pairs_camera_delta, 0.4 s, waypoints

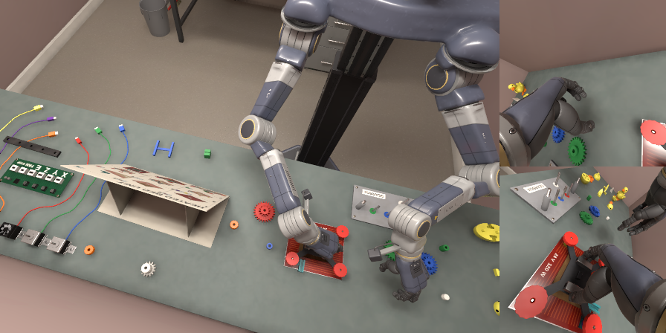R 222 250 868, -3 47 88, 98 20 -7, 76, tips 15 2 125, 24 93 126, 7 93 126, -10 43 56, -22 41 51. L 398 322 759, -3 47 88, -43 -81 41, 53, tips 15 -13 125, 24 -81 126, 6 -81 126, -10 -41 66, -21 -39 60. Base. Camera 921, 3 -47 -88

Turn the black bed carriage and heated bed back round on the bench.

R: position x=-4 y=+5 z=-3 rotation rx=-0.1 ry=-2.5 rz=-5.0 grip=-15 thumb thumb_x=-3 thumb_y=+30 thumb_z=-2 index index_x=+0 index_y=-14 index_z=+1 middle middle_x=+0 middle_y=-14 middle_z=-1 ring ring_x=+0 ring_y=+0 ring_z=+0 little little_x=+1 little_y=-1 little_z=+1 | L: position x=+0 y=+0 z=+0 grip=-1 thumb thumb_x=-1 thumb_y=+0 thumb_z=+0 index index_x=+0 index_y=+0 index_z=+0 middle middle_x=+0 middle_y=+0 middle_z=+0 ring ring_x=+0 ring_y=+0 ring_z=+0 little little_x=+0 little_y=+0 little_z=+0 | base forward=+0 left=+0 turn_left=+0.0
